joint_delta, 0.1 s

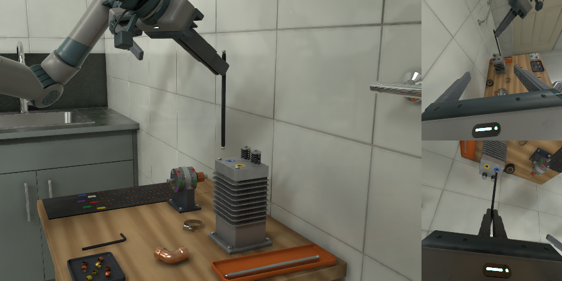R joints 129 -17 -122 78 -91 19 -118, 647 373 364, 49 64 -59, -79 61 0, 7. L joints -19 71 67 108 109 -86 148, 459 575 397, 72 -44 -54, -61 -77 -17, 128. Torso joints 667. Camera 853 -468 403, -25 95 -21, 97 26 0

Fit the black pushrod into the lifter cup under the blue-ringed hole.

R483497509485496511489493 L500500499500500501500500
